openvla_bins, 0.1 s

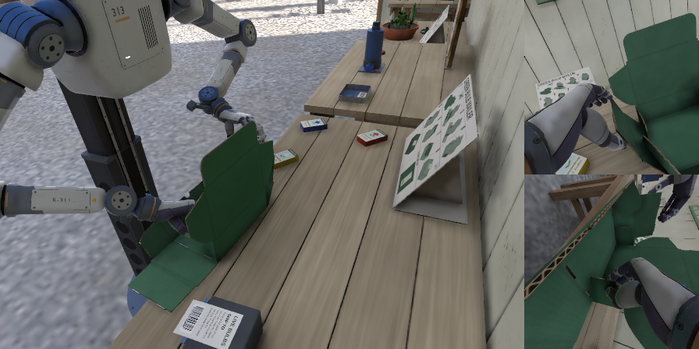R -151 161 889, 65 76 3, 57 -52 64, 0, tips 21 48 120, 24 59 126, 5 56 125, -12 53 122, -28 55 109. L -53 -85 1063, 29 96 -5, -71 25 66, 86, tips 13 4 124, 21 -97 125, 4 -97 125, -12 -97 122, -28 -97 106. Base. Camera 688, -7 -81 -58

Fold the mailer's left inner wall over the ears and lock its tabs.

128 128 128 128 128 128 0 128 128 128 128 128 128 128 128 128 128 128 128 128 128 128 124 136 123 123 126 133 223 129 128 128 128 128 128 128 128 128 128 128 128 128 128 128 128 128 128
